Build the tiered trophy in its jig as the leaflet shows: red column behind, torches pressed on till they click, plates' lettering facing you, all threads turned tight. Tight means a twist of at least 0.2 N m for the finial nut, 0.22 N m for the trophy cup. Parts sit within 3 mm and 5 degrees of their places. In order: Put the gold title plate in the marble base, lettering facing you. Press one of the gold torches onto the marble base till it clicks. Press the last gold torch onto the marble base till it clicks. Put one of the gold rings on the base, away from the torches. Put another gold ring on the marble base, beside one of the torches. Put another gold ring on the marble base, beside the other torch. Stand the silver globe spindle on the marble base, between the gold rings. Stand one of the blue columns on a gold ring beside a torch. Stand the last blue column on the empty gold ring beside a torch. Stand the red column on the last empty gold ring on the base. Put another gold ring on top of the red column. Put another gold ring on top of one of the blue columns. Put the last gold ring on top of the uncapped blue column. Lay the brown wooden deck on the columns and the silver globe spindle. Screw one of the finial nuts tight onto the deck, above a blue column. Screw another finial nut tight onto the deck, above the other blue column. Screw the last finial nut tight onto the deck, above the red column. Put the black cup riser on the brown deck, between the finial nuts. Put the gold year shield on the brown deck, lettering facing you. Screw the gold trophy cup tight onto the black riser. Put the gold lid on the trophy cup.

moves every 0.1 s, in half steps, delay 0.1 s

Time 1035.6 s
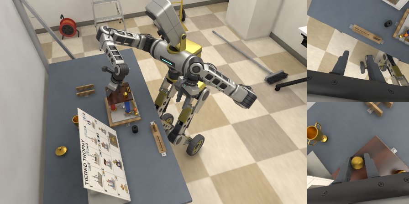C547 R426737488451587511523500597034e423676546 L526707434474595485451500587042e599695433

R500500500
hold
R500500500499500494500
R502502499497500484500
R502502499493500477500
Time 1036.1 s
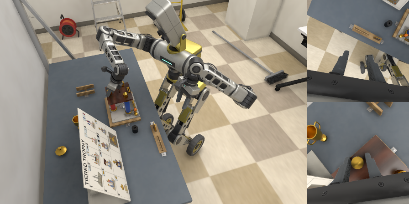C547 R426737488456589510523500597034e422677548 L526707434474595485451500587042e599695433

R503502501493500472500
R504502498494500469500
R505502497493500468500
R505502497492500469500
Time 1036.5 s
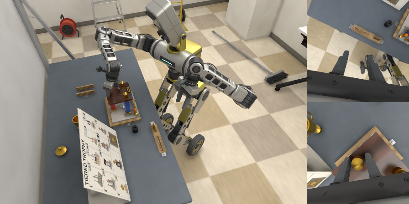C547 R427737488474596506523500597034e419679552 L526707434474595485451500587042e599695433

R504502500492500470500
R503500501494500474500
R502500499495500480500
R502500499497500488500
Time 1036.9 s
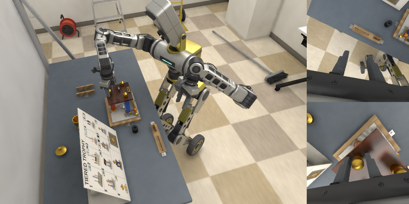C547 R427738488495600501523500597034e415684557 L526707434474595485451500587042e599695433

R502500499499500494500
hold
hold
R500500500500496500500
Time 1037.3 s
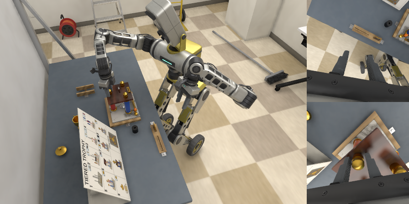C547 R428738487500600500523500597034e415685558 L526707434474595485451500587042e599695433

R500500500500478500500
R500500500500454500500
R500500500500424500500
R500500500500402500500
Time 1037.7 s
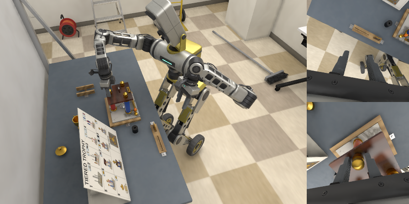C547 R428738487500600500489500599034e414687558 L526707434474595485451500587042e599695433

R500500500500394500500e497510499
R500500500500392500500
R500500500500390500500
R500500500500390500500
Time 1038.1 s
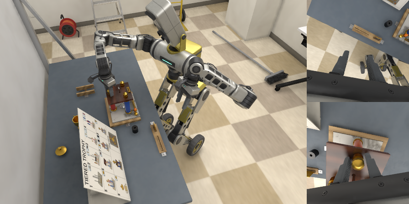C547 R428738487500600500420500560034e413690558 L526707434474595485451500587042e599695433

R500500500500392500500e499506498
R500500500500392500500
R500500500500390500500
R500500500500390500500
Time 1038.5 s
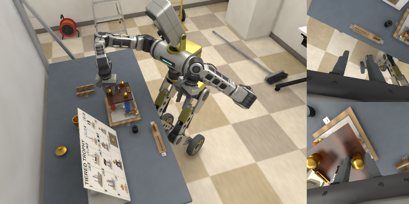C547 R428738488500600500402500482034e413692558 L526707434474595485451500587042e598696433

R500500500500392500500
R500500500502392499500
R500500500500392500500e499504498
R500500500500390500500
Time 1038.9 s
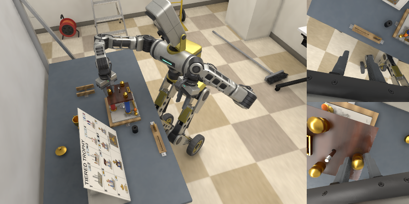C547 R428738487500600500446500416034e412694557 L526707434474595485451500587042e598695433

R501500502500390500500
R500502500500392500500
R500500500500392500500
R500500500500390500500
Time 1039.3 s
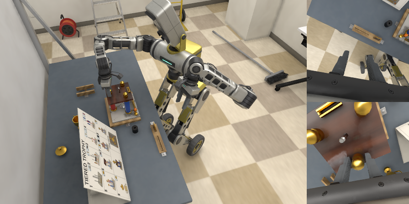C547 R428738488500600500526500403034e412696557 L526707434474595485451500587042e599695433

R500500500500390500500e500504496
R500500500501392502500
R500500500500392500500
R500500500502394499500
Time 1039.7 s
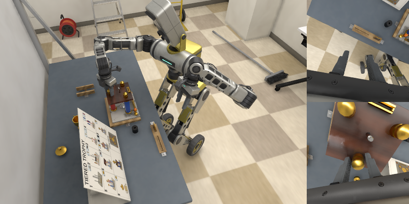C547 R428738488500600500588500453034e412698556 L526707434474595485451500587042e599695433

R500500500500414500500
R502500499500438500500
R500500500500468500500
R500500500500490500500
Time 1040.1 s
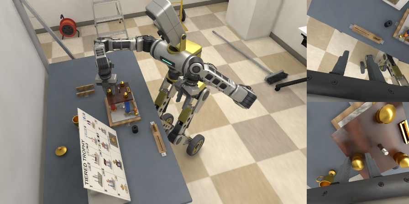C547 R428737488500600500600500499034e412699556 L526707434474595485451500587042e599695433

hold
R500500500500500500466
hold
hold
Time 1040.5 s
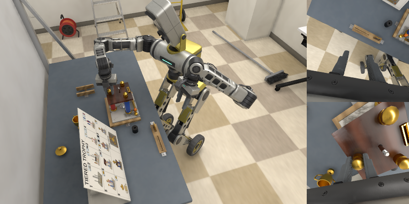C547 R428737488500600500600500501025e412699556 L526707434474595485451500587042e599695433

hold
R500500500500508500500
R500500500500544500500e501490502
R500502500500582500500
R500502500500602500500
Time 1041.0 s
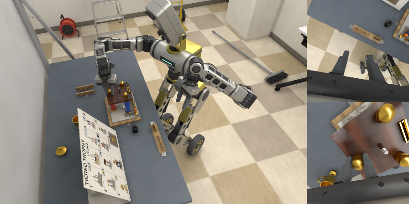C547 R428737488500600500598500478025e412698556 L526707434474595485451500587042e599695433

R500502500500608500500
R500502500500610500500
R500502500500610500500e503488501
R500502500500612500500
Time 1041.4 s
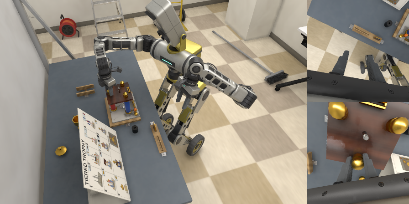C547 R428738488500600500551500414025e412696557 L526707434474595485451500587042e599696433

R500502500500612500500
R500502500500610500500
R500502500500610500500
R500502500500610500500e502486504
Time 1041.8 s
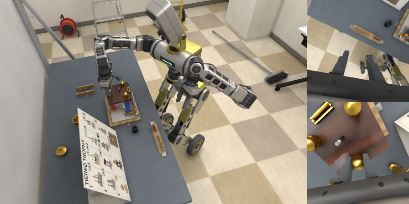C547 R428738488500600500470500405025e412695557 L526707434474595485451500587042e598696433

R500502500500610500500
R500502500500610500500
R500502500500610500500
R500502500500610500500
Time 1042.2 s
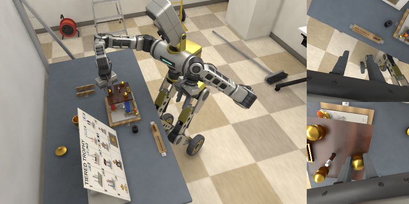C547 R428738488500600500414500449025e413693557 L526707434474595485451500587042e599695433

R500502500500612500500
R500502500500612500500e504484503
R500502500500610500500
R500502500500610500500
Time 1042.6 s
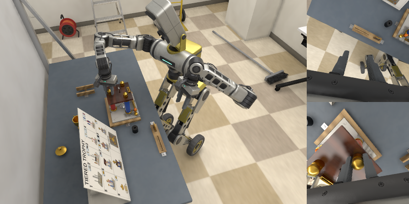C547 R428738488500600500405500530025e413690558 L526707434474595485451500587042e599695433

R500502500500610500500
R500502500500610500500
R500502500500610500500
R500502500500610500500e506482499
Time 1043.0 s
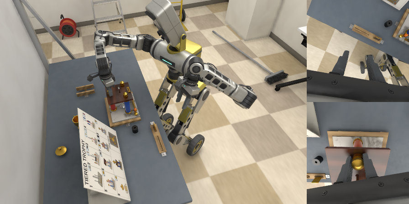C547 R428738488500600500458500591025e414688558 L526707434474595485451500587042e599695433

R500502500500610500500
R500502500500610500500
R500502500500610500500
R500502500500608500500
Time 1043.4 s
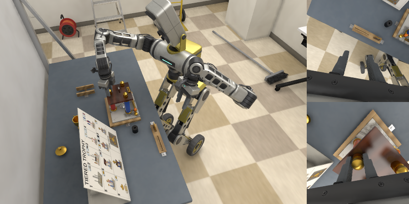C547 R428738488500600500539500592025e415685559 L526707434474595485451500587042e599695433

R500502500500598500500
R500502500500560500500
R500502500500522500500
hold
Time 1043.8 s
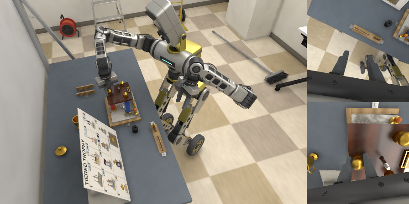C547 R428738488500600500588500547025e416683559 L526707434474595485451500587042e599695433

hold
R500502500500498500510
R500502500500498500509
hold
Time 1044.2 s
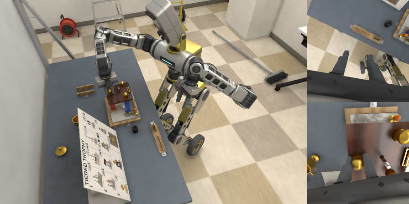C547 R428738488500600500589500546035e416683559 L526707434474595485451500587042e599695433

hold
R500498500500492500500
R500498500500456500500e502498499
R500500500500418500500
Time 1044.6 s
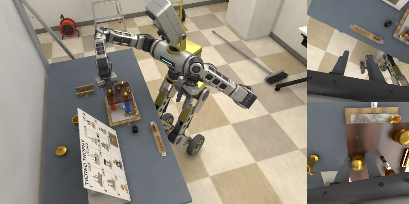C547 R428738488500600500587500549034e415683559 L526707434474595485451500587042e599695433

R500500500500398500500
R500500500500392500500
R500500500500390500500
R500500500500390500500
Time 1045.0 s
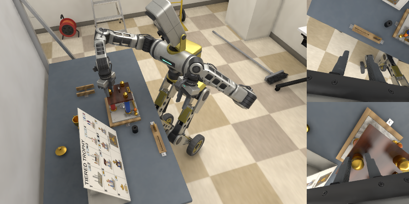C547 R428738488500600500525500597034e414686558 L526707434474595485451500587042e598696433

R500500500500390500500
R499500498500388500500e497508499
R500502500500388500500
R500500500500390500500
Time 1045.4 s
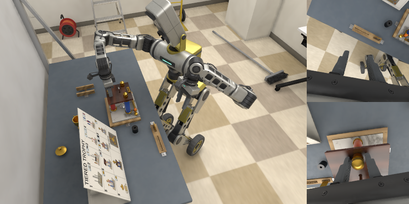C547 R428738487500600500444500583034e414689558 L526707434474595485451500587042e598695433

R500500500500390500500
R500500500500390500500
R500500500500390500500
R500500500500390500500e499504498
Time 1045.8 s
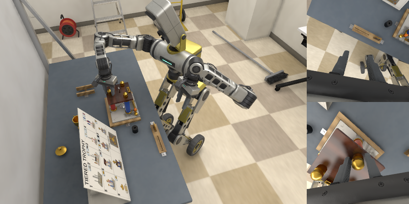C547 R428738488500600500401500514034e413692557 L526707434474595485451500587042e599696433

R500500500500390500500
R500500500500390500500
R500502500500390500500
R500500500500390500500
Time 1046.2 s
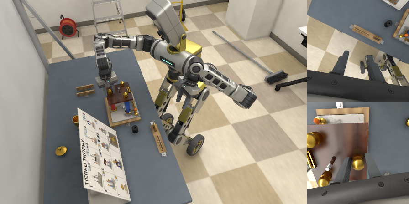C547 R428738488500600500417500445034e413693557 L526707434474595485451500587042e599695433

R500500500500390500500
R500500500500390500500e499504498
R500500500500390500500
R500500500500390500500
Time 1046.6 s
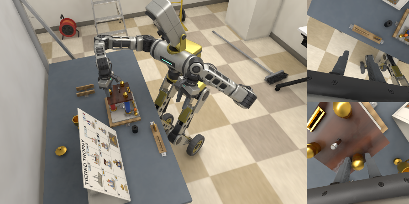C547 R428738488500600500495500400034e412696557 L526707434474595485451500587042e599695433

R500500500502390499500
R500500500502390499500
R500500500500388500500
R500502500500390500500e500502500
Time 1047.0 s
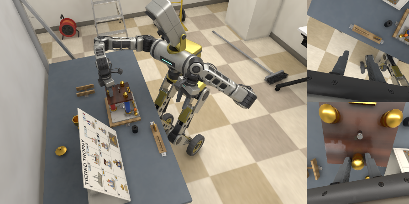C547 R428738488500600500563500423034e412698556 L526707434474595485451500587042e599695433

R500500500500392500500
R500498500500402500500
R500500500500440500500
hold
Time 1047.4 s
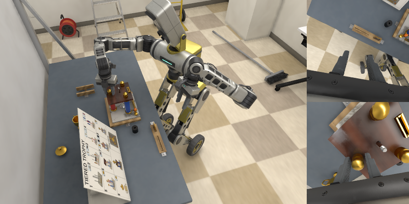C547 R428738488500600500600500491034e412699556 L526707434474595485451500587042e599695433

hold
R500500500500500500466
hold
hold
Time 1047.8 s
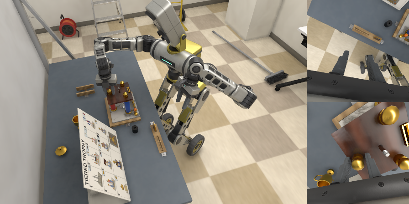C547 R428738488500600500600500501025e412699556 L526707434474595485451500587042e599695433

hold
R500500500500508500500
R500500500500544500500
R500500500500582500500
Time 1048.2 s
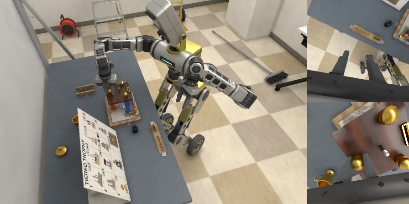C547 R428738488500600500600500494025e412699556 L526707434474595485451500587042e599695433

R500500500500602500500
R500500500500608500500
R500500500500610500500e502486504
R500500500500610500500
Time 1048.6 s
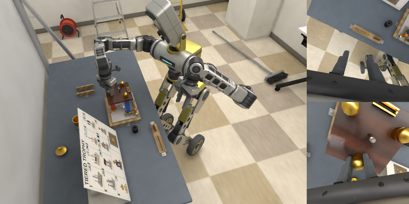C547 R428738488500600500568500426025e412697557 L526707434474595485451500587042e599695433

R500500500501612502500
R500500500500612500500
R500500500500610500500
R500500500501610502500
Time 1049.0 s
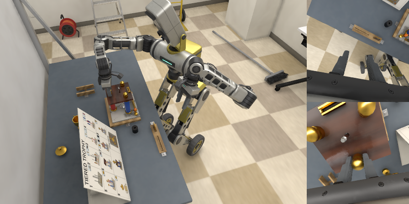C547 R428738488500600500500500400025e412696557 L526707434474595485451500587042e599695433

R500500500500610500500e503486501
R500500500500610500500
R500500500500610500500
R500500500500610500500
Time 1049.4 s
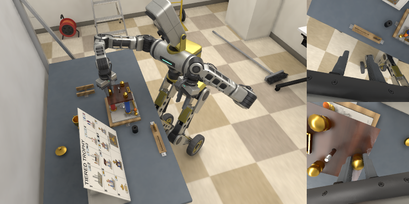C547 R428738488500600500420500440025e413693557 L526707434474595485451500587042e599695433

R500500500501610502500
R500500500500610500500e504484503
R500500500500612500500
R500500500501612502500
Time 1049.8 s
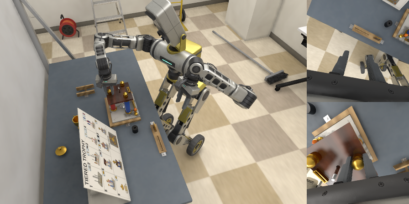C547 R428738488500600500402500520025e413691558 L526707434474595485451500587042e599695433

R500500500500610500500
R500500500500610500500
R500500500501610502500
R500500500500610500500e505482502
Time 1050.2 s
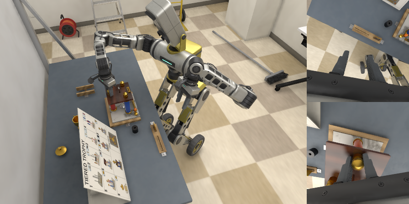C547 R428738488500600500449500586025e414689558 L526707434474595485451500587042e599695433

R500500500500610500500
R500500500501610502500
R500500500500610500500
R500500500500610500500
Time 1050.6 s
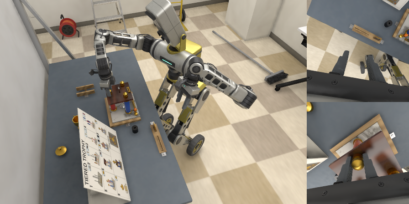C547 R428738488500600500519500598025e414686558 L526707434474595485451500587042e599695433

R500500500500608500500
R500500500500598500500
R500500500500560500500
R500500500500522500500
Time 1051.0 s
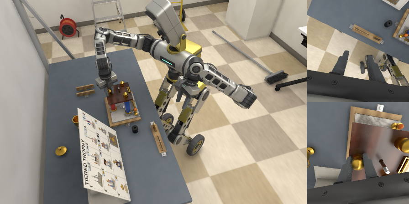C547 R428738488500600500583500555025e415684559 L526707434474595485451500587042e599695433

hold
hold
R500500500500500500510
hold
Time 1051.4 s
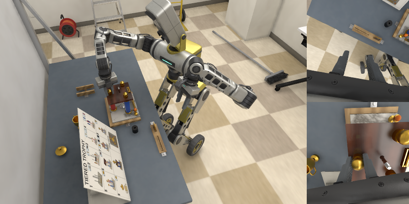C547 R428738488500600500588500547025e415683559 L526707434474595485451500587042e599695433

hold
hold
R500500500500492500500
R500500500500456500500e500498500
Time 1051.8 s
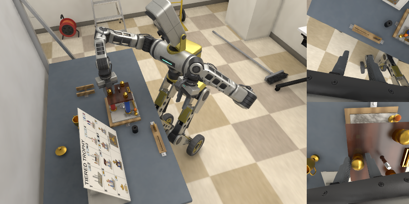C547 R428738488500600500589500547035e415683559 L526707434474595485451500587042e599695433

R500500500500418500500
R500500500500396500500
R500502500500390500500
R500500500500390500500
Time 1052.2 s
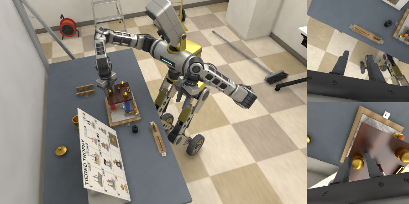C547 R428738488500600500544500590035e414686558 L526707434474595485451500587042e599695433

R500500500500390500500
R500500500500390500500
R500500500500390500500e499506498
R500500500500390500500
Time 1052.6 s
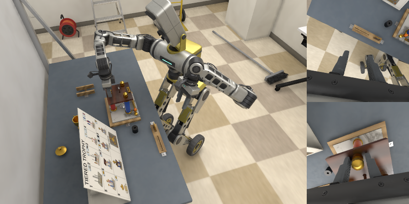C547 R428738488500600500472500596035e414688558 L526707434474595485451500587042e599695433

R500500500500390500500
R500500500500390500500
R500500500500390500500
R500500500500390500500
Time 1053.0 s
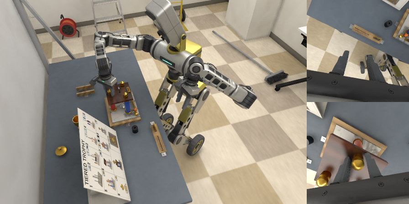C547 R428738488500600500406500535035e413691558 L526707434474595485451500587042e599695433

R500502500500390500500
R500500500500390500500e499504498
R500500500500390500500
R500498500500390500500
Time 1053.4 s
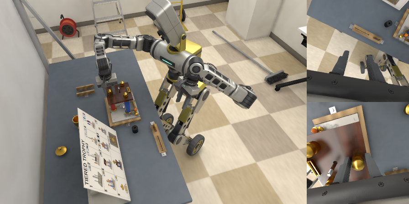C547 R428738488500600500411500454035e413693557 L526707434474595485451500587042e599695433

R500500500500390500500
R500502500500390500500
R500502500500388500500
R500500500500388500500e499506498
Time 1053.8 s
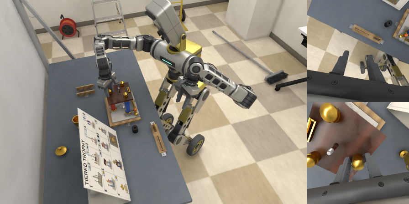C547 R428738488500600500465500406035e412695557 L526707434474595485451500587042e599695433

R500500500502390499500
R500500500502390499500
R500500500500390500500
R500500500500390500500
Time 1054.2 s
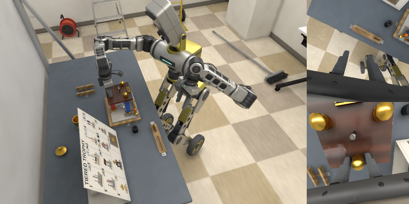C547 R428738488500600500555500417035e412698556 L526707434474595485451500587042e599695433

R500500500500390500500e500502500
R500500500500392500500
R500500500500402500500
R500500500500440500500
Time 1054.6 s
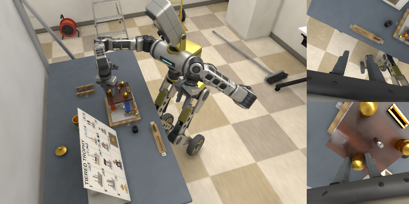C547 R428738488500600500597500474035e412699556 L526707434474595485451500587042e599696433

hold
hold
R500500500500500500465
hold
